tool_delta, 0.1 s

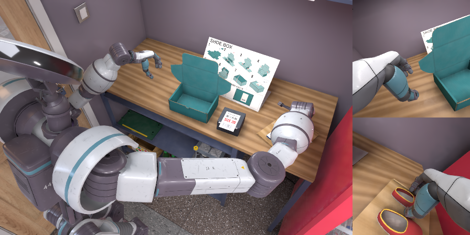R 583 1058 809, 4 100 4, 78 -6 63, 56, tips 21 20 153, 30 96 155, 6 96 155. L -170 895 1089, 31 95 2, -48 17 -86, 60, tips 21 -18 153, 30 -98 154, 6 -98 155. Base. Camera 1953, -4 77 64, 100 6 0

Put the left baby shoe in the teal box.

R500500502500500499490t500504500i500494500m501495500 L500500500500500500501t500500500i500500500m500501500 B500500500
